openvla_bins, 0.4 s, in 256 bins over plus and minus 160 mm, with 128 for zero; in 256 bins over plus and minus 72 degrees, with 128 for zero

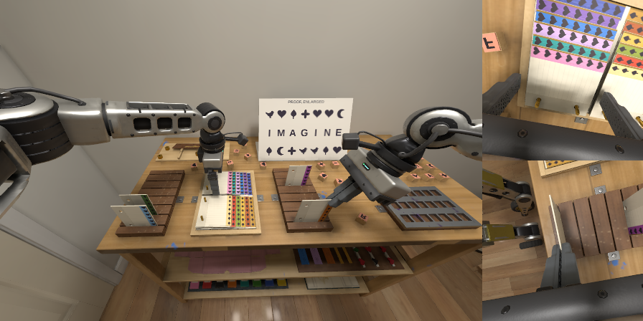R 217 93 375, -40 70 59, -3 -65 76, 1. L -77 55 528, 0 76 65, 2 65 -76, 110. Base. Head -2 40. Camera 430, 0 -76 -65

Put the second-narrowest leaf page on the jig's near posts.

111 80 88 128 128 128 0 134 127 74 147 128 128 255 128 128 128 128 128
